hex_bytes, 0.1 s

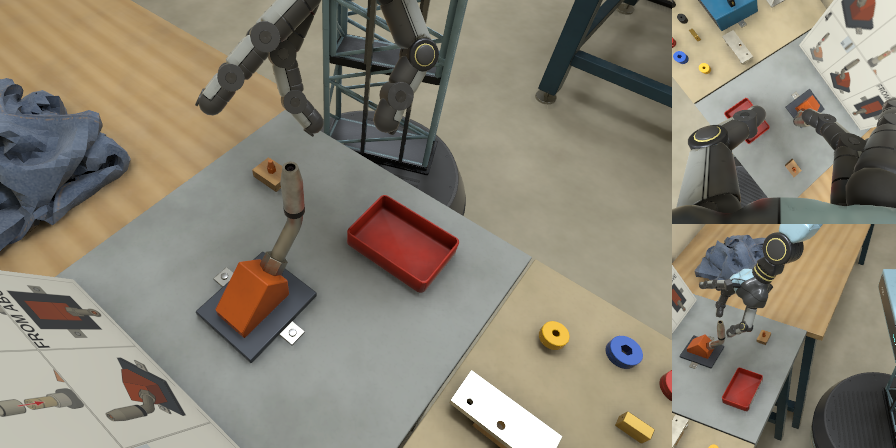R 15 299 354, -1 83 -56, -98 -13 -17, 49, tips 0 -37 176, 30 124 157, 0 35 178, -30 124 157. Camera 564, 1 80 59, 100 -1 0

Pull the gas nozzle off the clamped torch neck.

7F18158048178087F2ACF800800800800800800800800800800800800
